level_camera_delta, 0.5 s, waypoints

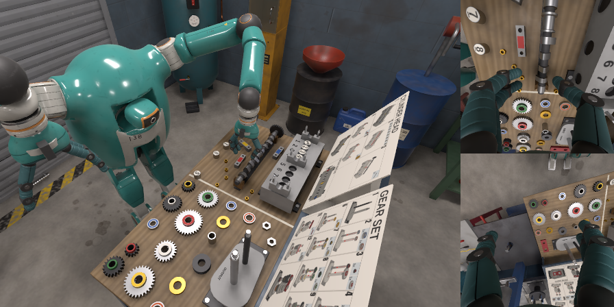R -336 424 348, 0 100 0, 69 0 73, 126, tips 0 -75 146, 12 74 147, -12 74 147. L 62 682 711, -1 100 0, 86 1 -51, 49, tips 0 34 146, 12 -32 147, -12 -33 147. Base. Camera 1629, 1 70 72, 100 -1 0

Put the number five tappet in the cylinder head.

R500500500 L319569490500484499499t500500500i500500500m500499500 B500500500
